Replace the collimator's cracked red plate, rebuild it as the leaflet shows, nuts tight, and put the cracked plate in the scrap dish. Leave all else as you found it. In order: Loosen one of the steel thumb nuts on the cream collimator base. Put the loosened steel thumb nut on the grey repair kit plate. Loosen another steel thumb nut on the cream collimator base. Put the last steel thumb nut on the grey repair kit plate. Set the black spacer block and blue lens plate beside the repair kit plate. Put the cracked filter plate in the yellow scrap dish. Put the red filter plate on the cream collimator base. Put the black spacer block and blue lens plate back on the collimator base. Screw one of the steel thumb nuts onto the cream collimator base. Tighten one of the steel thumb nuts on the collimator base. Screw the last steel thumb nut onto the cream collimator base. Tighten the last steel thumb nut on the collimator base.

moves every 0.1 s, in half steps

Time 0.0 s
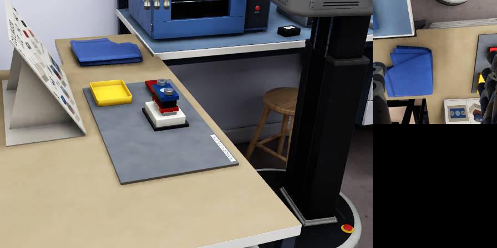C529 R475598649500600500522500402152t500408676i530590678m500590678r470590678e548463635

hold
Ri500503499r500503499
Ri500513494r500513494
Ri500520490r500520490
Ri500528482r500528482
Ri500522485r500522485
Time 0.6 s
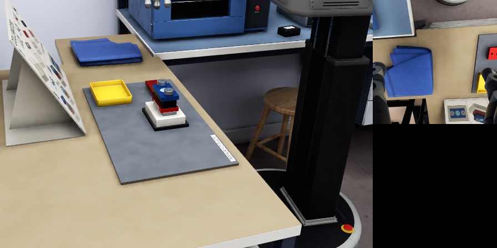C529 R475598649500600500522500402152t500407676i530613666m500590678r470613666e548463635

Ri500515489r500515489
Ri500508494r500508494
hold
Rt500501500m500499500
R501500489500506500500t500509500m500491500
R504502473500514500500t500512500m500488500
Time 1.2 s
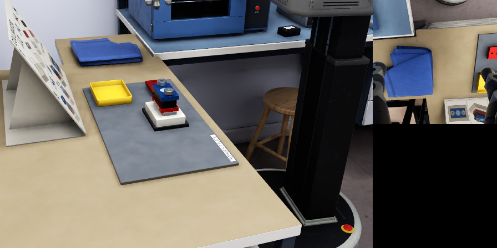C529 R475598649500600500520500402152t500409676i530624658m500588679r470624658e548463634

R506502452500526500500t500511500m500489500
R509504433500536500500t500509499m500490499
R510506420500542500500t500508499m500489499
R510506416500544500500t500507500m500489500
R511504414500544500500t500507500m500488500
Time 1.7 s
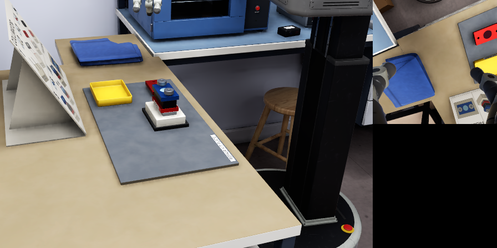C529 R477599630500600500486500401121t500425676i530624658m500569678r470624658e550463626

R511504414500544500500t500507500m500488500
R510504416500544500500t500508500m500488500
R510504416498546499500t500508500m500488500
R510506416498546499500t500508500m500488500
R510506416500544500500t500509500m500488500e508508453
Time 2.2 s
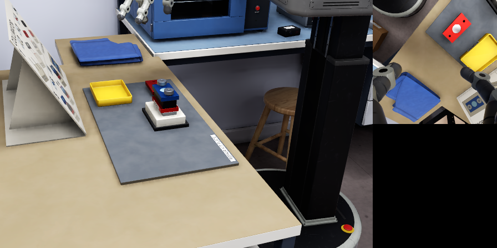C529 R480600607500600500445501417094t500434676i530624658m500551678r470624658e552464616

R510506416499544502500t500509500m500488500e510510452
R509504415499544502500t500510500m500488500
R510504416498544499500t500510500m500488500
R510504416498544499500t500510500m500488500
R510506416500546500500t500511500m500495500
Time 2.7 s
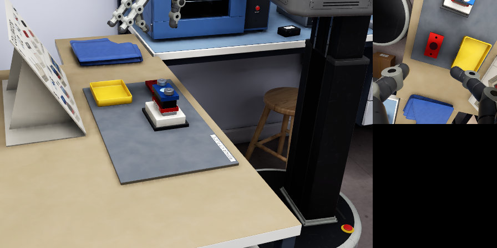C529 R483602583500600500415500448063t500447676i530624658m500534678r470624658e554467602

R511506414500546500500t500511500m500495500
R510506416499544502500t500512500m500497500
R510504416499544502500t500512500
R511514419499548502500t500513500
R509528422498552499500t500505499i500500499m500492498r500500499e510536438
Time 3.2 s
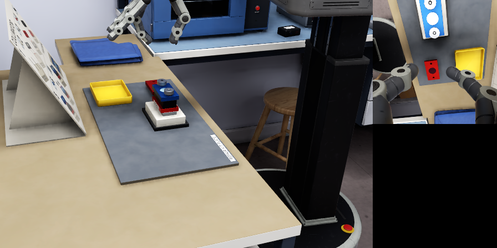C529 R485604560500600501400500491043t500463676i530624658m500529678r470624658e557473588

R506546438498554499500t500516495i500498502m500474491r500498502
R504560460499552502500t500505499i500501499m500495499r500501499
R503558479499542502500t500502500i500505496m500508502r500505496
R501542494497528501500t500497502i500504496m500516505r500504496
R498524499497514501500
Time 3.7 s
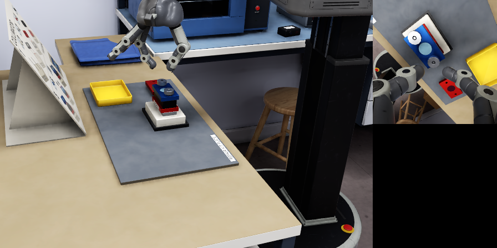C529 R487618549500600500406500533031t500470675i530624658m500525677r470624658e557484575

R499510502
hold
R502500501500500500500
hold
hold
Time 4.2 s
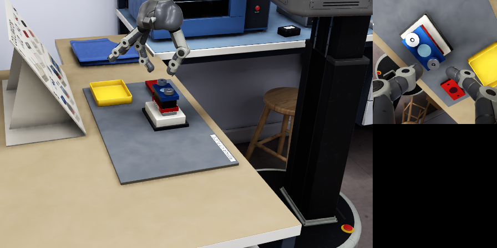C529 R487619549500600500406500535036t500469676i530625657m500528678r470625657e557485574

R501500503500508500500
R503504504500524500500
R504510504500532500500
R504512504500532500500
R502520505500524500500
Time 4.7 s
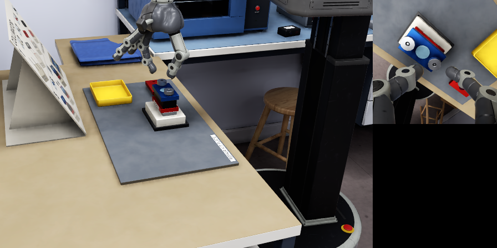C529 R487621550500600500417500556036t500469676i530625657m500528678r470625657e558486572

R501530503
R502532501
R502524501
R501514503
hold
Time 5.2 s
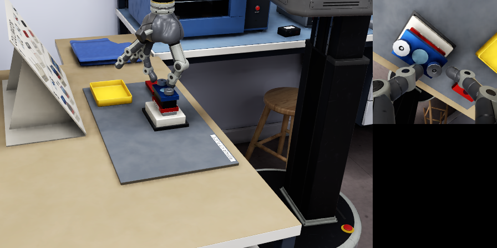C529 R488628551500600500418500557036t500469676i530625657m500528678r470625657e556490570

R500500500
Rt500501500m500499500
Rt500509500m500491500
Rt500502499i500499501m500497499r500499501
Rt500506498i500496504m500491497r500496504
Rt500505500i500501500m500495500r500501500
Rt500504501i500501499m500497501r500501499
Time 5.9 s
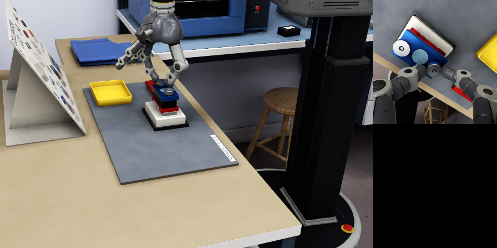C529 R488628550500600500418500557023t500475675i530623658m500521677r470623658e556490570

Rt500498501m500502501
Rt500502499i500499501m500495498r500499501
Rt500506497i500496503m500488495r500496503
Rt500510496i500493506m500485494r500493506
Ri500491507r500491507
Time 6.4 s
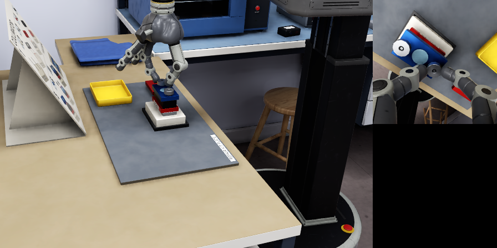C529 R488628550500600500418500557020t500476675i530619662m500519677r470619662e556490570

Rt500511497i500492506m500485495r500492506
Rt500510497i500492505r500492505
hold
Ri500500499r500500499
hold
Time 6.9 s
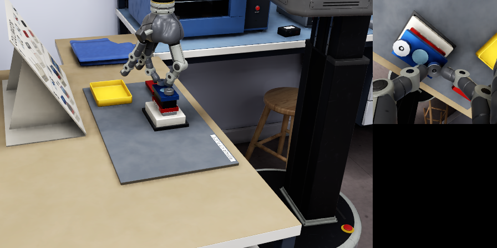C529 R488628550500600500418500557019t500477675i530604673m500519677r470604673e556490570

R500500500500482500500
R500500500500454500500
R498500499500438500500
R498500499500432500500
R500500500500432500500
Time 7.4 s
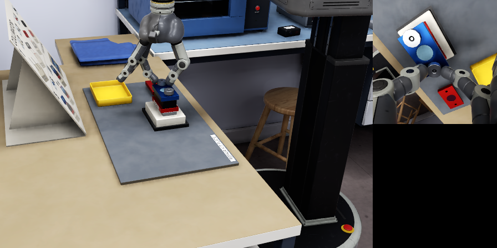C529 R488628550500600500402500518019t500477675i530603674m500519677r470603674e552488574

R500500500500434500500
R500500500500452500500
R500500500500478500500
hold
hold
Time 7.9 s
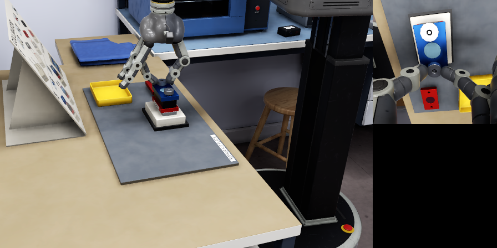C529 R487628550500600500402500482019t500477675i530603674m500519677r470603674e549486578

R500500500500456500500e493496510
R500500500500408500500
R500500500500394500500t500509497i500505497m500486495r500505497
R500498500500394500500t500508497m500487495
R503498499500392500500
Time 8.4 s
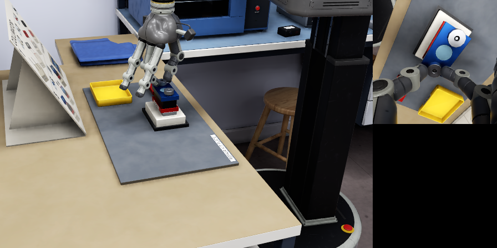C529 R487627550500600500440500420019t500477675i530605672m500519677r470605672e544484585

R502500501500392500500
R502500501501394498500
R502498501501392498500e475500528
R502500501500392500500
R502500501500394500500
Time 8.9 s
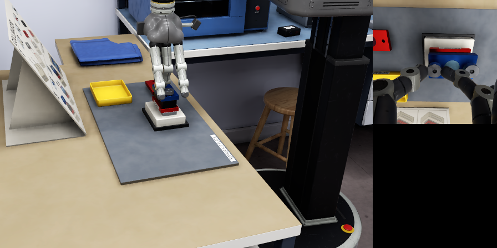C529 R488628550500600500540500408019t500477675i530607671m500519677r470607671e536484593

R501498503500394500500
R501498503500392500500
R501500503500394500500
R501500503501402498500
R499498502501438498500
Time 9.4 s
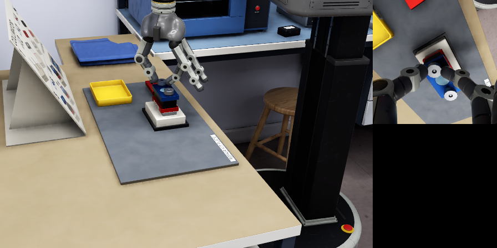C529 R488627550500600500599500486019t500477675i530607671m500519677r470607671e529485602

Rt500506499m500491497e499498502
Rt500502499m500497499
R499496502500510500500t500499500m500501500
R499496502500548500500t500498500m500502500
R500496500500588500500t500497500m500502500
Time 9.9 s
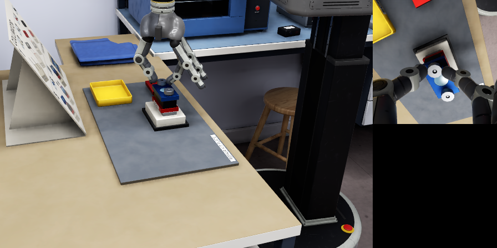C529 R488627550500600500598500479022t500476675i530607671m500522678r470607671e530485601

R501498498499606502500t500498500
R501498498500608500500
R500498500500608500500
R497498501500608500500t500499500i500508494m500502500r500508494e530498466
R500500500500606500500i500511492m500503500r500511492
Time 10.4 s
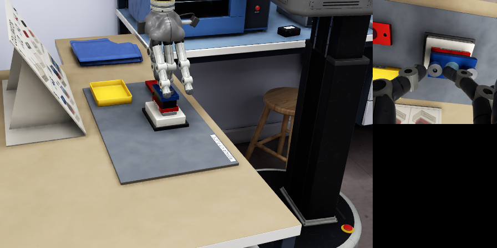C529 R488627550500600500532500405026t500474675i530608670m500523678r470608670e537483593

R500500500500606500500t500498500i500509493r500509493
R499500502500608500500
R500500500500608500500i500506495r500506495
R500500500500606500500i500508493r500508493
R500500500500606500500i500507494r500507494
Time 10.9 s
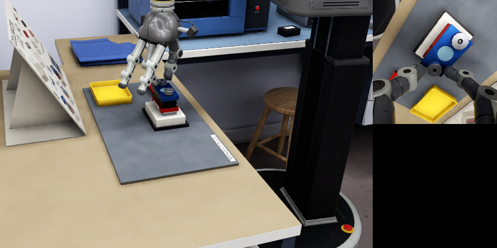C529 R487627550500600500434500425030t500472675i530620661m500525678r470620661e544484585

R501500503500606500500t500500501i500505496r500505496e533510460
R502500501500608500500
R501500498502606501500i500501499r500501499
R499500502500606500500
R499500502500606500500
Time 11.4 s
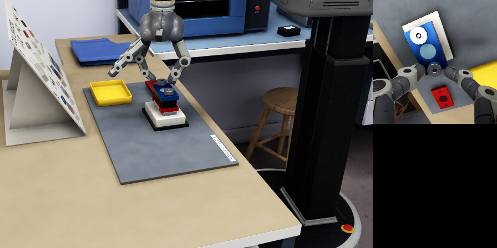C529 R487627550500600500402500519030t500472676i530624657m500525678r470624657e553487575

R501500503500606500500
R502500501500606500500
R502502501500608500500
R500500500502608501500
R500500500502606501500e538534459
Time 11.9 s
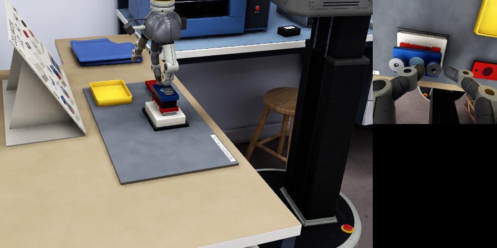C529 R488626551500600500468500595030t500472676i530625657m500525678r470624657e561493565

R501500498500606500500
R500502500500606500500
R499502502500606500500
R500502500500606500500
R502502501502606501500
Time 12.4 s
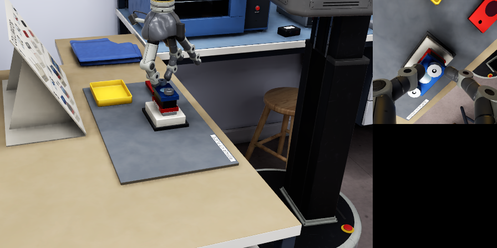C529 R488627550500600500565500576030t500472676i530625657m500525678r470624657e570503555

R500502500502600501500t500505500m500497501e532550467
R500502500500562500500t500506500m500496501
R500504500m500496500
Rt500505500m500494500
Rt500503499i500499501m500496499r500499501
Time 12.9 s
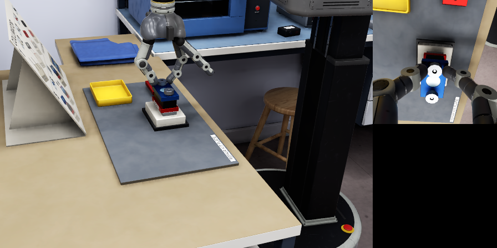C529 R488627550500600500593500537022t500476676i530625657m500522678r470624657e574510550

R502500501500500500500t500506498i500495505m500492497r500495505
Rt500509496i500493506m500487494r500493506
R499500502500492500500t500510496i500493506r500493506
R499500502500454500500t500511496i500492506m500487495r500492506
R500498500500412500500t500509497i500492506m500488496r500492506
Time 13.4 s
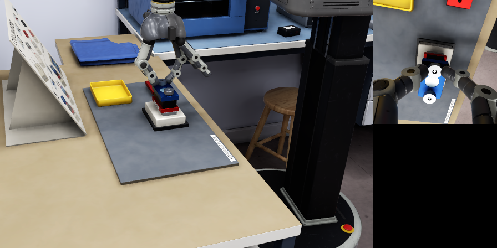C529 R488627550500600500586500551019t500478676i530617664m500520677r470617664e573508552

R499498502500394500500t500508498i500492506m500489497r500492506
R499498502500392500500t500509497i500492505m500488496r500492505
R502498501500392500500i500492505r500492505
R499500502500394500500m500489496
R499500502500392500500i500493504r500493504
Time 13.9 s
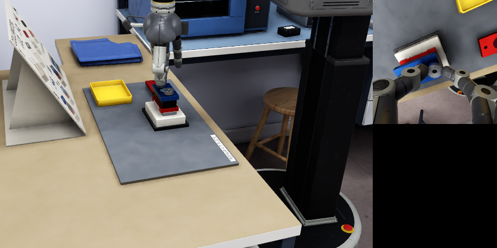C529 R488627550500600500501500600019t500477676i530605671m500520678r470605671e564497561

R499498502500392500500e470472534
R499498502500394500500
R500498500500394500500i500497502r500497501
R499500502501392498500
R499500502501392498500i500498501r500497501
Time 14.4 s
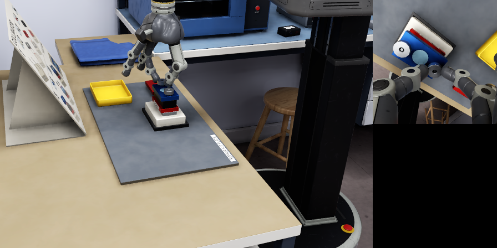C529 R488627550500600500414500550019t500477676i530600675m500520678r470599675e555489571

R500498500500394500500t500508497i500500499r500496502
R500498500498394499500
R500500500498392499500i500499500
R500500500500392500500i500496502e472490529
R500498500500394500500
